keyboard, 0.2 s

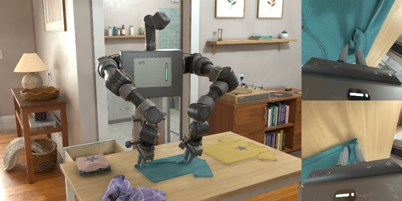R -57 615 1440, -21 89 40, -42 -45 79, 22. L 174 616 1491, -20 89 40, -41 -45 79, 22. Base. Camera 1445, 0 21 98, 100 1 0

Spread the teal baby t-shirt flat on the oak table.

R> d1 r1 s1 k1 L> d1 r1 s1 k1 l1
